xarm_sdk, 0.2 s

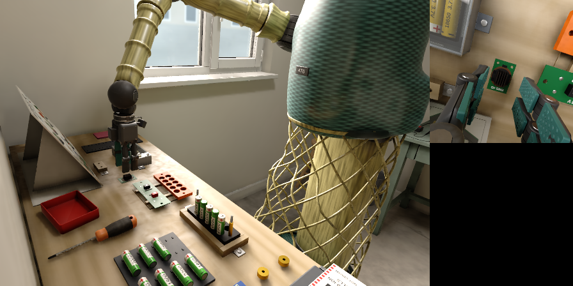R 776 -123 62, 2 0 -100, -25 97 0, 44. Base. Camera 872 729 484, -41 -83 -38, -91 42 6
arm.set_servo_cartesian([776.3, -123.5, 62.1, -179.9, 1.1, -165.3])
arm.set_gripper_position(336)
base.move(0.0, 0.0, 0.0)

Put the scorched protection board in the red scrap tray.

arm.set_servo_cartesian([776.5, -124.8, 50.8, -179.9, 1.1, -165.9])
arm.set_gripper_position(267)
